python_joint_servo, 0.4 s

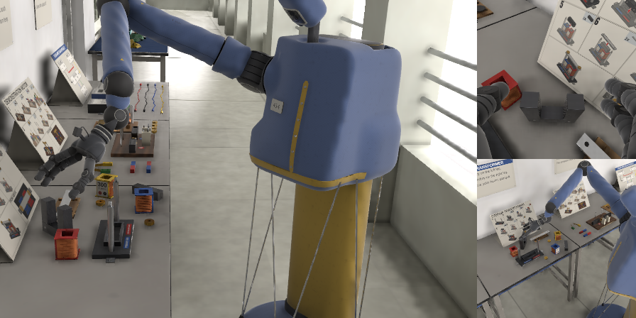R joints 122 37 -133 116 -37 -35 -118, 903 -177 151, 78 9 -62, 12 -99 0, 128, tips 0 -76 177, 15 74 178, -15 74 178. Torso joints 627. Base. Camera 1590 1279 780, -65 -69 -33, -74 68 4
arm.servo_j([2.123, 0.647, -2.326, 2.032, -0.641, -0.611, -2.065])
arm.gripper.move(0.128)
arm.move_thumb(0.000, -0.076, 0.177)
arm.move_index(0.015, 0.074, 0.178)
arm.move_middle(-0.015, 0.074, 0.178)
torso.move(0.627)
base.move(0.000, 0.000, 0.000)

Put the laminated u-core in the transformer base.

arm.servo_j([2.028, 0.671, -2.256, 2.006, -0.636, -0.642, -2.140])
arm.gripper.move(0.127)
arm.move_index(0.015, 0.075, 0.178)
arm.move_middle(-0.015, 0.075, 0.178)
